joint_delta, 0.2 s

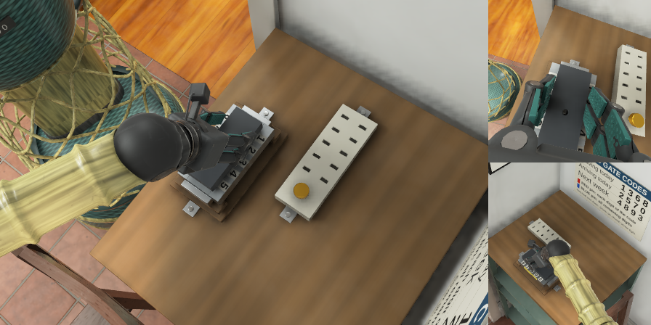R joints 103 23 78 109 113 50 -27, 612 192 84, -13 51 -85, 97 25 0, 54. Torso joints 593. Camera 954 64 858, -34 14 -93, 62 77 -11

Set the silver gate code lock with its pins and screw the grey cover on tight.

R499500499500499500500488
